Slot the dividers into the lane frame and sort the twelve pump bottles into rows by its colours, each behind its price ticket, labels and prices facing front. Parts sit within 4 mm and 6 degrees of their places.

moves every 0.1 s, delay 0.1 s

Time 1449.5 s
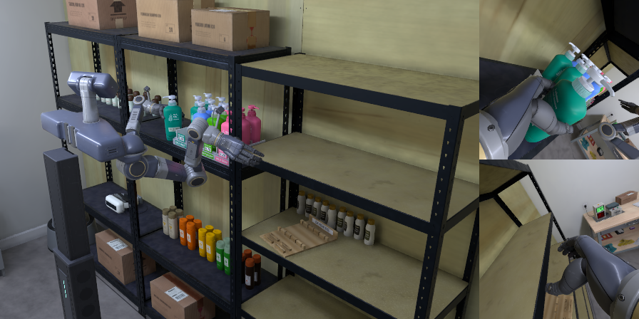C522 R515660681580548535540500408077t515500624i521593625m504592626r487593622l473593608e452702726 L415673845541522411409500458088t514502624i519397625m503401625r486401622l472403606e362709818

Lt500501500i500499499m500497500r500498500l500497499
Lt500502501i500499500m500496500r500495500l500496498
Lt501506500i501500500m500494500r500495500l500494497
Lt502506499i502499500r501495500l500495497
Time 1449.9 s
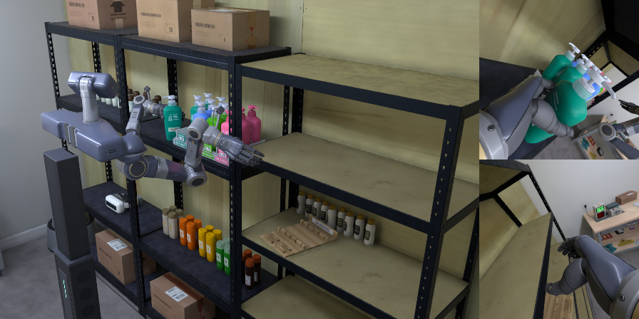C522 R515660681580548535540500408077t515500624i521593625m504592626r487593622l473593608e452702726 L415673845541522411409500458096t514508624i519395624m503396625r486396622l472399604e362709818

Lt502507498r501497500l500496498
Lm501499500
Lt500502500i502500500
L498499499t500499500
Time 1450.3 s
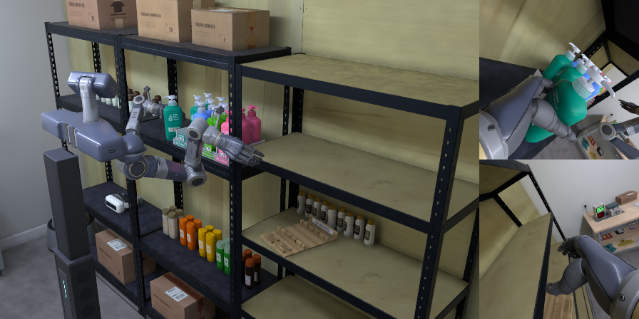C522 R515660681580548535540500408077t515500624i521593625m504592626r487593622l473593608e452702726 L415673845541522411409500458096t516514622i521393624m504393625r487393622l472396602e362709818

L496499504e493498506
L493499510e487496511
L489500516500500500500e483493514
L488500519i499499500e482490515
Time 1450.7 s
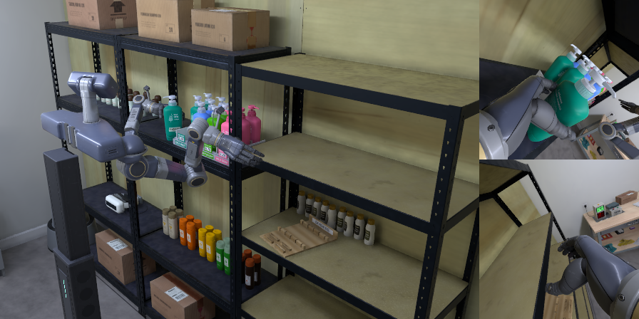C522 R515660680580548535540500408077t515500624i521593625m504592626r487593622l473593608e452702726 L413673849541522411409500458096t516513623i522396625m504393625r487393622l472396602e357707822

L489500515500497500500e485495510
L491500508500494500500e488504504
L493499501500490500500e489514498
L493499495500487500500
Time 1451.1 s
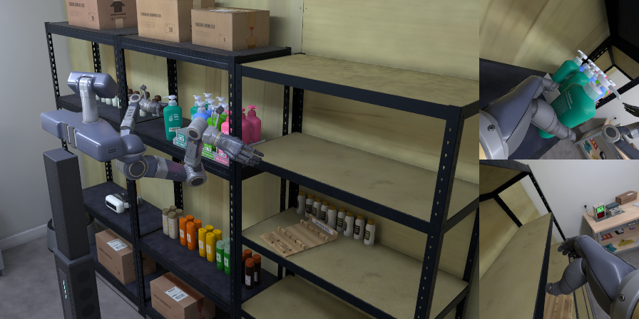C522 R515660681580548535540499408077t515500624i521593625m504592626r487593622l473593608e452702726 L409673855548522415413499450096t516513623i521394624m504393625r487393622l472396602e351709824

L491499492500485500500
L490499491499483501500
L490499491499482501500
L491500491500482500500
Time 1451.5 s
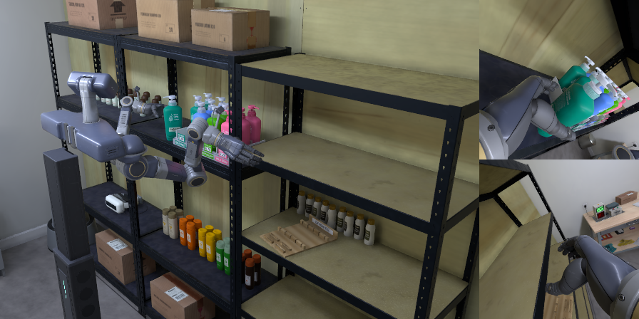C522 R515660680580548535540500408077t515500624i521593625m504592626r487593622l473593608e452702726 L406673852568522430429498430096t516513623i521394624m504393625r487393622l472396602e349720817

L491500491500482500500
L491500491500482500500
L492499491500483500500
L492499490500483500500
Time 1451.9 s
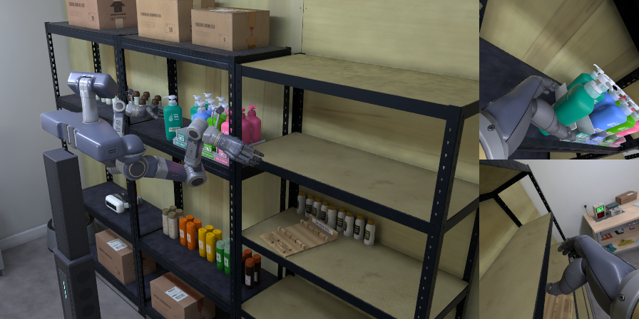C522 R515660681580548535540500408077t515500624i521593625m504592626r487593622l473593608e452702726 L403673850585522452451498413096t516513623i521394624m504393625r487393622l472396602e347729810

L492500490500482501500
L494500490500482501500
L495499491500482500500
L496499491500482500500
